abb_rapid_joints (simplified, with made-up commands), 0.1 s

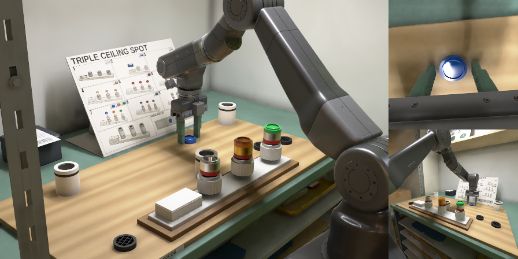R joints 5 60 55 0 65 -11, 706 -124 31, 0 0 -100, 9 -100 0, 59. Torso joints 469. Base. Camera -293 792 574, 68 -64 -36, -68 -73 1
MoveAbsJ [5.2,59.5,54.9,-0.1,65.5,-10.6], v10, fine, tool0;
g_MoveTo 58.5;
Set_torso [468.6];
Set_base [0.0,0.0,0.0];

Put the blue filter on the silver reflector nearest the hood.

MoveAbsJ [5.2,59.6,54.9,-0.1,65.5,-10.6], v10, fine, tool0;
g_MoveTo 32.5;
Set_base [-0.2,0.0,0.0];
